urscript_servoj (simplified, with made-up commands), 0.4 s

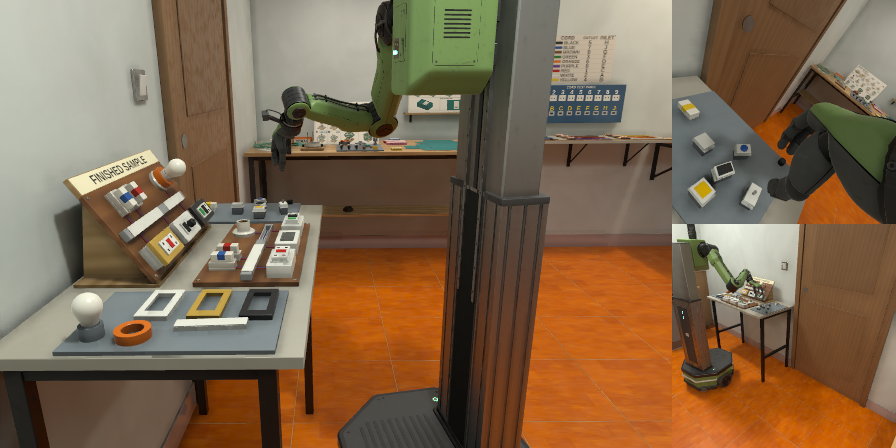R joints -11 44 126 -111 95, 356 -427 963, 7 -10 -99, 12 -99 10, 42, tips 15 19 124, 23 75 125, 7 76 125, -10 40 66. Torso joints 792. Base. Camera 461 1023 1200, -18 -94 -28, -98 19 -1
servoj([-0.1884, 0.7702, 2.2001, -1.9355, 1.6508])
rq_move(144)
set_thumb([0.015, 0.019, 0.124])
set_index([0.023, 0.075, 0.125])
set_middle([0.007, 0.076, 0.125])
set_ring([-0.010, 0.040, 0.066])
set_torso([0.792])
set_base([0.000, 0.000, 0.0000])

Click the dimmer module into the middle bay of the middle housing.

servoj([-0.1727, 0.7810, 2.2189, -1.9698, 1.6430])
rq_move(143)
set_thumb([0.015, 0.018, 0.124])
set_index([0.023, 0.076, 0.125])
set_middle([0.006, 0.075, 0.125])
set_torso([0.747])
set_base([0.000, 0.000, -0.0001])
